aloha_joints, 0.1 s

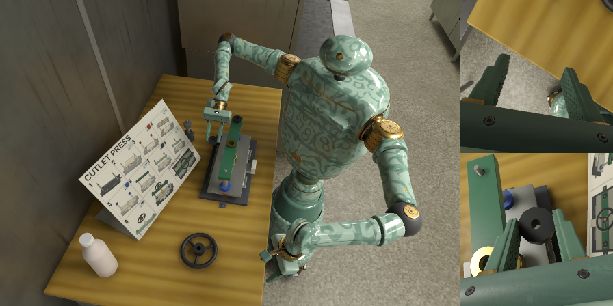R joints 102 76 -106 132 -121 43 11, 441 -212 1150, 54 51 -67, 68 -73 0, 37. L joints 92 52 -89 82 -117 83 -18, 585 318 1119, 32 -14 -94, -42 -91 -1, 58. Torso joints 440. Base. Camera 898 514 2051, -39 -52 -76, -82 57 3
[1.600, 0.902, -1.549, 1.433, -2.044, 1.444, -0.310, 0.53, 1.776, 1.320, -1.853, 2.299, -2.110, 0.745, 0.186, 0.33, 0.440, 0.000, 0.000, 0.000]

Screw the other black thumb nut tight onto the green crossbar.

[1.600, 0.903, -1.549, 1.434, -2.044, 1.444, -0.310, 0.53, 1.759, 1.161, -1.818, 2.233, -1.982, 0.710, 0.076, 0.00, 0.440, 0.000, 0.000, 0.000]
